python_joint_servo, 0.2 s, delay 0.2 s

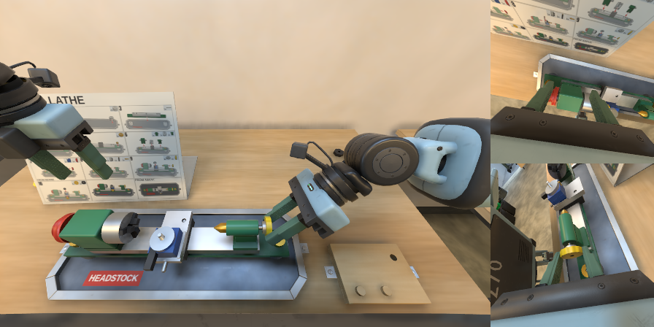R joints 125 51 -99 132 122 -45 -16, 328 -50 128, -24 71 -67, 94 -1 -34, 38. L joints 141 64 -88 122 110 -104 -120, 396 297 212, 1 0 -100, 1 -100 0, 69. Torso joints 396. Base. Head 0 46. Camera 198 0 441, 69 0 -72, 0 -100 0
right.servo_j([2.182, 0.896, -1.721, 2.300, 2.134, -0.780, -0.271])
right.gripper.move(0.038)
left.servo_j([2.457, 1.125, -1.537, 2.125, 1.927, -1.807, -2.089])
left.gripper.move(0.069)
torso.move(0.396)
base.move(0.000, 0.000, 0.000)
head.move(0.001, 0.808)

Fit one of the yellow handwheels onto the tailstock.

right.servo_j([2.182, 0.867, -1.723, 2.294, 2.116, -0.764, -0.245])
right.gripper.move(0.028)
